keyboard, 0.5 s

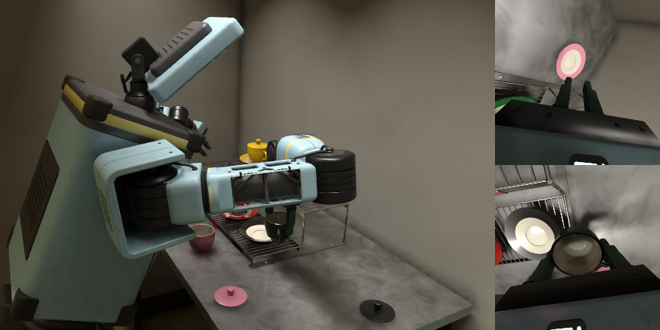R 106 538 1082, 1 100 -1, 55 -1 -83, 80. L -150 499 1640, 43 72 54, 45 -69 56, 23. Base. Camera 666, 1 32 95, 100 -3 0

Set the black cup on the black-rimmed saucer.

R> a25 r7 w61 q21 x10
